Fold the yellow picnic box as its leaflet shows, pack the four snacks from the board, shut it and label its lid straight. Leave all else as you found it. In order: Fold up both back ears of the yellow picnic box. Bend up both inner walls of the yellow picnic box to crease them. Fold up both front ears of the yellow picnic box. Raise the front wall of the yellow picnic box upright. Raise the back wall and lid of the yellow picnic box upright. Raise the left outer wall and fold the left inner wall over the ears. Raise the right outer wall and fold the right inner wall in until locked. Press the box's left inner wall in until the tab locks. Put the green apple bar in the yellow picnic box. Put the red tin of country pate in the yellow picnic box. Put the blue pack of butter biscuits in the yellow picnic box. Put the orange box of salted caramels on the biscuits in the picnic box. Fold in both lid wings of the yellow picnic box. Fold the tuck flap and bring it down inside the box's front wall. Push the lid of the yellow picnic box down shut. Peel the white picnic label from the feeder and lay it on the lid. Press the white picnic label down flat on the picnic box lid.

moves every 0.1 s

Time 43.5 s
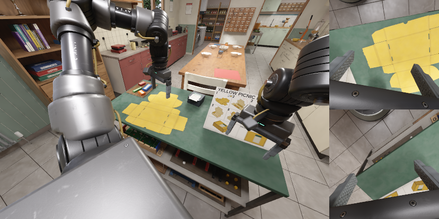C540 R571584303500600500437500577110e576486241 L498579378500600500437500577110e442494352 E550540

R500478499e500478500 L500478499e500478500
R500479499e500479500 L500479500e500479501
R500478500e500478500 L500478500e500479500
R500478500e500478500 L500478500e500478500
R500478500e500478500 L500478500e500478500
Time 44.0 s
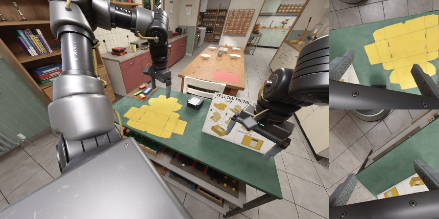C541 R571584303500600500437500577110e576486241 L498579378500600500437500577110e442494352 E550540

R500478499e501478500 L500478499e500478500
R500479500e501478500 L500478499e500478500
R500478500e500478500 L501478500e500478500
R500478500e500478500 L500479500e500478500
R500479499e500478500 L500479500e500479501
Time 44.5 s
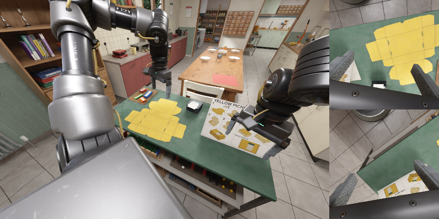C540 R571584303500600500437500577110e576486241 L498580378500600500437500577110e442494352 E550540

R500482499e501479501 L500481500e500480502
R500486499e502483502 L500485500e500483503
R500491500e501489502 L500491499e500488501
R500495500 L500496500e500495500
hold
